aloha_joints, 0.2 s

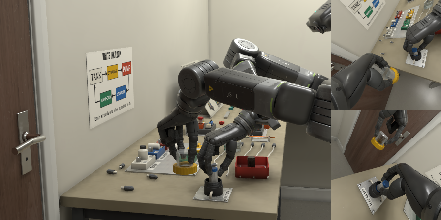R joints 126 9 -109 122 -133 69 -76, 449 87 69, 27 8 -96, 88 40 28, 18, tips 15 27 124, 24 59 125, 6 62 125, -10 43 56, -22 42 51. L joints 128 60 -103 100 116 -63 -13, 514 224 147, -6 -4 -100, -62 78 0, 31, tips 15 -23 124, 24 -68 125, 6 -69 125, -10 -43 56, -22 -42 51. Torso joints 168. Base. Camera 427 1301 445, 12 -98 -17, -99 -12 -2
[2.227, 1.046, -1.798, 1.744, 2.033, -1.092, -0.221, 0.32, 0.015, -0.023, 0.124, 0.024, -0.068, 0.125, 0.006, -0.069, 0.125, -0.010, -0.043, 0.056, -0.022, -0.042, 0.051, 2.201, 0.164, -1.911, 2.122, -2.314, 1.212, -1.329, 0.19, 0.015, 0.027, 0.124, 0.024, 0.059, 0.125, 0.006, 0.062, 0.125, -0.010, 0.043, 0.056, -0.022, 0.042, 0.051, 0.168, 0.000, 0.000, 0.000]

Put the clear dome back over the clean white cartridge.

[2.227, 1.046, -1.798, 1.744, 2.033, -1.092, -0.220, 0.17, 0.018, -0.051, 0.115, 0.022, -0.053, 0.121, 0.006, -0.056, 0.120, -0.010, -0.042, 0.056, -0.021, -0.041, 0.051, 2.205, 0.165, -1.908, 2.123, -2.312, 1.213, -1.330, 0.21, 0.015, 0.027, 0.124, 0.024, 0.060, 0.125, 0.006, 0.063, 0.125, -0.011, 0.044, 0.056, -0.022, 0.042, 0.051, 0.168, 0.000, 0.000, 0.000]
